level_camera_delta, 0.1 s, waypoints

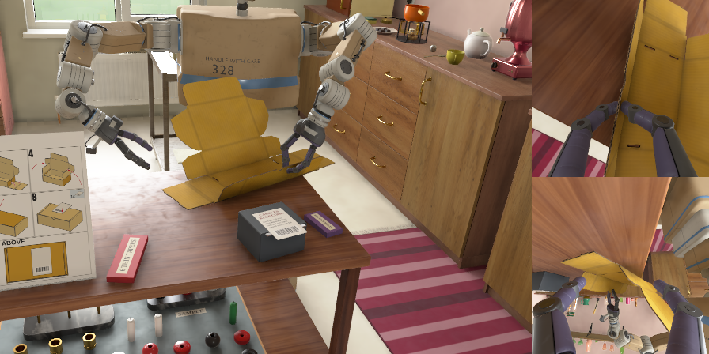R -286 620 1342, 78 62 10, -13 0 99, 100, tips 0 -59 146, 0 58 147. L 105 638 1358, -44 89 -14, -77 -30 57, 0, tips 0 7 145, 0 -6 146. Base. Camera 1497, 3 44 90, 100 -6 0

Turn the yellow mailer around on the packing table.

R500501499500501500501t500499500i500500500 L502500532521472498500t500481489i500529482 B500500500
